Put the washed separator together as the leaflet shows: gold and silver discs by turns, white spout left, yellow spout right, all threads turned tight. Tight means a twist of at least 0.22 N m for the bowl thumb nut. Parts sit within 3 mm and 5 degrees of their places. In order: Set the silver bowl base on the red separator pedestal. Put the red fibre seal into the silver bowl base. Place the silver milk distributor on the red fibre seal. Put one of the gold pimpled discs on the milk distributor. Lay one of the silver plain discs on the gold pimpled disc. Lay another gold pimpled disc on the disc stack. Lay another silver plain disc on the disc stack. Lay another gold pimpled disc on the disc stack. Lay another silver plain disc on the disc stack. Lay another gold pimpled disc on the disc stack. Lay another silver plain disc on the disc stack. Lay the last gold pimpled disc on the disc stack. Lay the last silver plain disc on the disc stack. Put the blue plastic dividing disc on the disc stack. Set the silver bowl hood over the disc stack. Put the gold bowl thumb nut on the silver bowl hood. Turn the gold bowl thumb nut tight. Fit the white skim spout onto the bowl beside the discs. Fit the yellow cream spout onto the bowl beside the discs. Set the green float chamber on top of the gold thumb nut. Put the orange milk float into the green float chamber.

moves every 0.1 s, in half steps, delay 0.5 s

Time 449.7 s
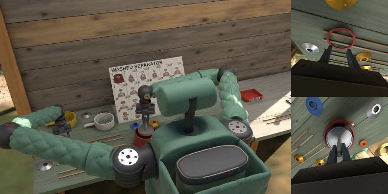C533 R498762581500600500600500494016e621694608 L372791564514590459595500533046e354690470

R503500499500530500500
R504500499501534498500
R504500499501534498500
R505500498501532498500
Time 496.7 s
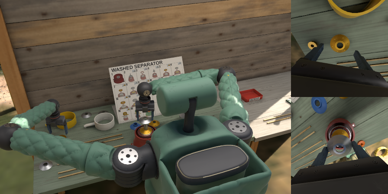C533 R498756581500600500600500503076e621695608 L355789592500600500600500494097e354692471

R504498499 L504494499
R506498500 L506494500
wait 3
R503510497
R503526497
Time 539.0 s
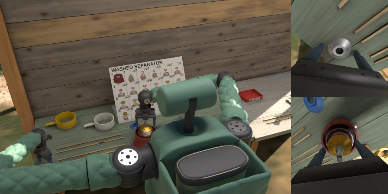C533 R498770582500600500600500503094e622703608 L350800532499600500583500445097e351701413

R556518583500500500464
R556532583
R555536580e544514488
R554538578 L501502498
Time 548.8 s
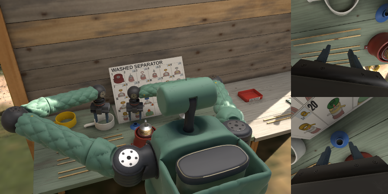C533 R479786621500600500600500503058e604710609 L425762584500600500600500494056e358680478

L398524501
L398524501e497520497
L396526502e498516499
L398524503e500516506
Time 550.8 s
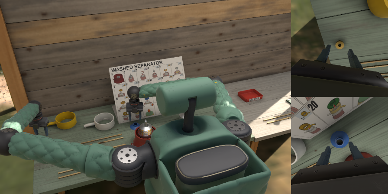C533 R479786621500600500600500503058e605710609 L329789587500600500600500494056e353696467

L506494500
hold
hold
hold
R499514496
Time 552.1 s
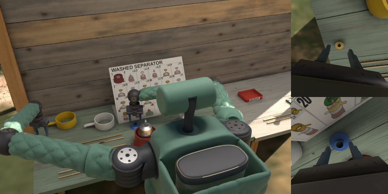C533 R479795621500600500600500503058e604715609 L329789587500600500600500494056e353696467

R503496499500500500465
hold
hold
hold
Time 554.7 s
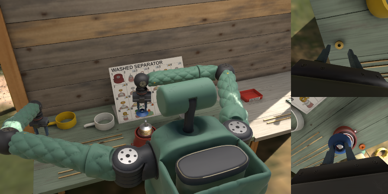C533 R495747588499600501600501503032e620691608 L329788587500600500600500494056e353695467

R503504499
hold
hold
hold
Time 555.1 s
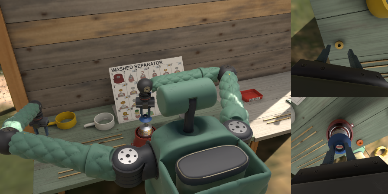C533 R498752581500600500600500503032e622693608 L329789587500600500600500494056e353695467

R503502499e493504502
R503508497e493504502
R503512497
R503518499
R503518499
R503518499
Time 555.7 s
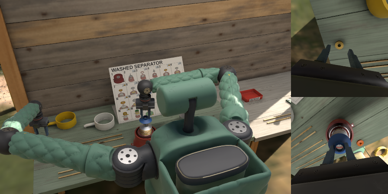C533 R498752581500600500600500503032e622694608 L329788587500600500600500494056e353695467

R503518499
R503518499
R501518498
R501518498
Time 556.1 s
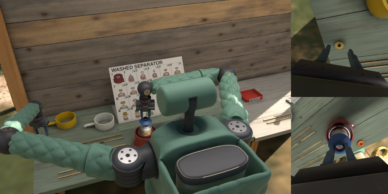C533 R498756581500600500600500503032e622695608 L329789587500600500600500494056e353695467

R503518499
R503516499
R503510499
hold
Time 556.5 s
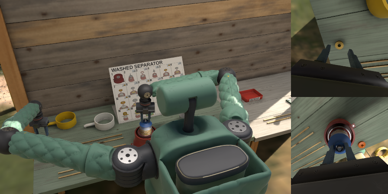C533 R498761581500600500600500503032e622698608 L329788587500600500600500494056e353695467

hold
R503498499500500500520
hold
hold
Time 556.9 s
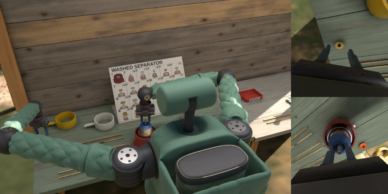C533 R498765581500600500600500503032e621700608 L329789587500600500600500494056e353695467

hold
R503492499
R503470497
R506444500
R518426510
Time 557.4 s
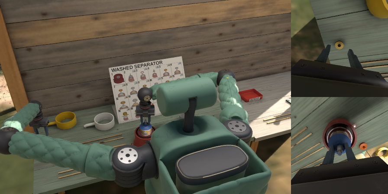C533 R498765581500600500600500503051e621700608 L329788587500600500600500494056e353695467

R533422522e534460493
R558444541
R576472556500500500540
R584500563500500500540
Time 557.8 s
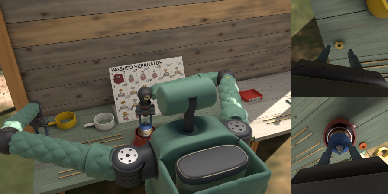C533 R498761581500600500600500503052e622697608 L329789587500600500600500494056e353695467

R583514565500500500540
R582524562500500500540
R579528559500500500524e568520475
R581530560e567516472
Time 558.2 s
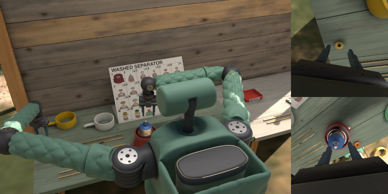C533 R507748588500600500600500503052e635691605 L329789587500600500600500494056e353695467

R581530560e560516472
R581530560
R580528562
R582534562
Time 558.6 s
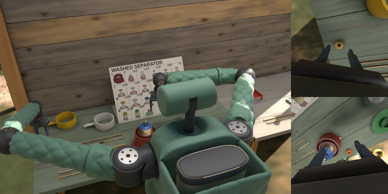C533 R524752602499600500600501503095e653695598 L330788587500600500600500494056e353695467

R579532559e545518475
R580534557e538512477
R576532556
R566532548
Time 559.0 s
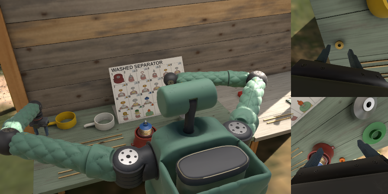C533 R541759615499600500600501503109e668699591 L329788587500600500600500494056e353696467

R555528542
R538528530
R526522517
R514512507
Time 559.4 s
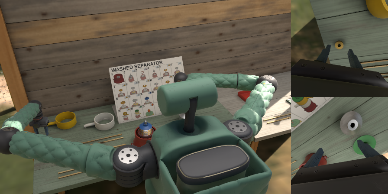C533 R558767628499600500600501503109e678701584 L330788587500600500600500494056e353695467

hold
hold
hold
hold
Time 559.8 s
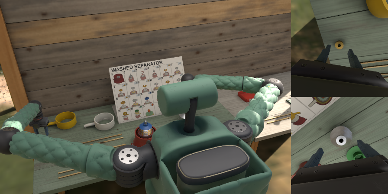C533 R568773636499600500600501503109e682704581 L329788587500600500600500494056e353695467

R499520497
R497542497
R497556497e480518514
R501558498
R503560499
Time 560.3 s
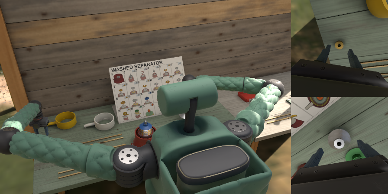C533 R569774637500600500600500503109e683704581 L329788587500600500600500494056e353695467

R503554497
R503542499
R503530499
R500514500
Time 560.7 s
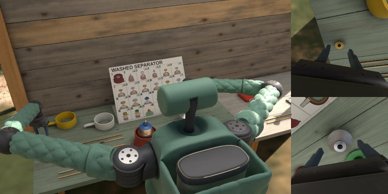C533 R568785636500600500600500503109e681707582 L329789587500600500600500494056e353695467

hold
hold
R503498497502500501475
hold
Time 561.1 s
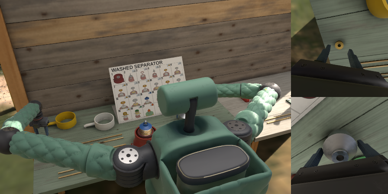C533 R568795636500600500600500503109e680711583 L329788587500600500600500494056e353695467

R503498499500500500500
hold
R503492499
R501472498
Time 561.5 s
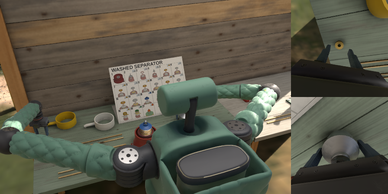C533 R568796636500600500600500503109e680712583 L329789587500600500600500494056e353695467

R496448494
R482424483
R466410469e480472516
R449412457e468468525
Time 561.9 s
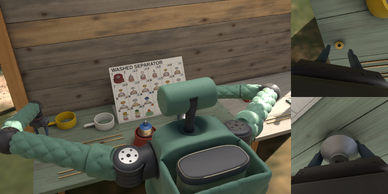C533 R568796636500600500600500503094e680712583 L329788587500600500600500494056e353695467

R439422451
R431434442
R427436441
R424446438
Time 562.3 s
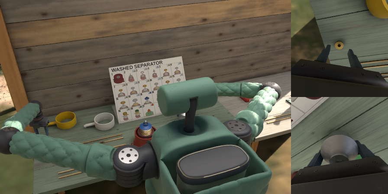C533 R564782633499600500600501503094e680707583 L330788587500600500600500494056e353695467

R424450438e434484538
R422452433e429480539
R421452435e423484539
R421452435e419482538
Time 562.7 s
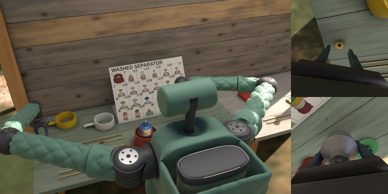C533 R551769623500600501600500503094e672702589 L329789587500600500600500494056e353695467

R422452437
R423454435
R422456433
R423462435e405484529
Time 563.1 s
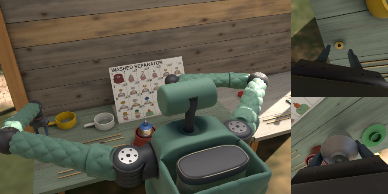C533 R532758608500600501600500503094e658697596 L329789587500600500600500494056e353695467

R424468438e402486525
R433486443e412492521
R446508454
R469526472
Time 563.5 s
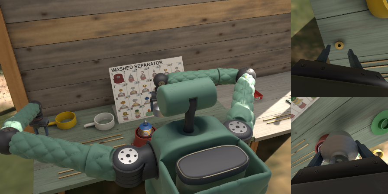C533 R517750596500600500600500503094e641693603 L329789587500600500600500494056e353695467

R489538488
R501536496
R503526499
R503514499
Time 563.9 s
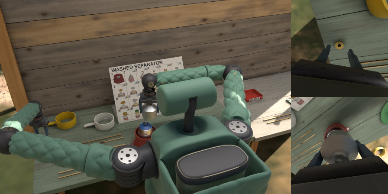C533 R501746584500600501600500503094e624690607 L329789587500600500600500494056e353695467

hold
hold
hold
hold
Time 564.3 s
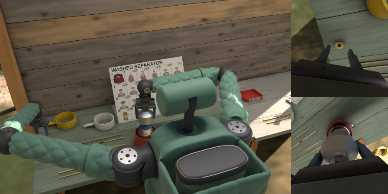C533 R498753581500600500600500503094e622694608 L330788587500600500600500494056e353695467

hold
hold
R503506497
R503520497
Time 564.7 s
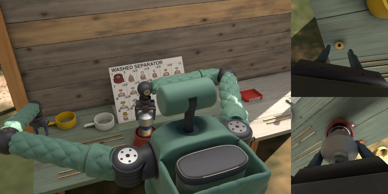C533 R498755581500600500600500503094e622695608 L329789587500600500600500494056e353695467

R503532497
R503536499
R501540498e492524506
R501542498e489522502
R503540499
R503538499
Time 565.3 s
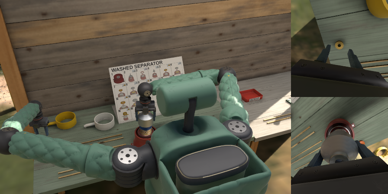C533 R498758581500600500600500503094e622697608 L329789587500600500600500494056e353695467

R503532499
R503524497
R503510499
R503500499
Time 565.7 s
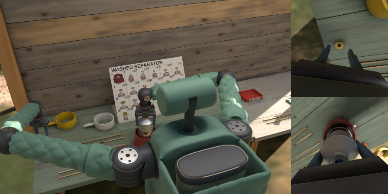C533 R498768581500600500600500503094e621702608 L329789587500600500600500494056e353695467

hold
hold
R503500499500500500516 L503514497
L502532494
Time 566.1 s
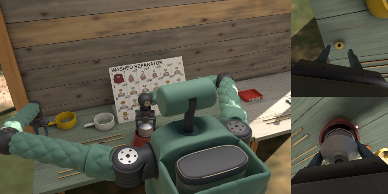C533 R498775581500600500600500503094e621705608 L329789587500600500600500494056e353695467

L502542494
L501538496
L503530499
L503520499
L503508499
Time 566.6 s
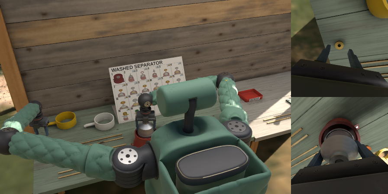C533 R498775581500600500600500503110e621705608 L330792587500600500600500494056e353697467

hold
Le508502526
L503496499500500500465
hold
